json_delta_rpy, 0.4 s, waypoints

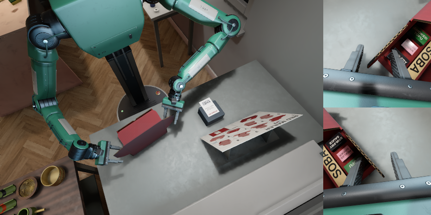R 540 -247 174, 33 63 -71, 89 -46 0, 52. L 500 68 173, 48 -51 -71, -73 -69 0, 52. Base. Camera 829 -60 1049, -43 13 -89, 47 88 -10

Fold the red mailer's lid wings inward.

{"right": {"position": {"x": -5.8, "y": 1.5, "z": -1.4}, "rotation": {"roll": -0.2, "pitch": 0.2, "yaw": -8.0}}, "left": {"position": {"x": -2.4, "y": 0.1, "z": 0.3}, "rotation": {"roll": -0.2, "pitch": 0.2, "yaw": 6.0}}, "base": {"forward": -0.1, "left": -0.1, "turn_left": 0.0}}
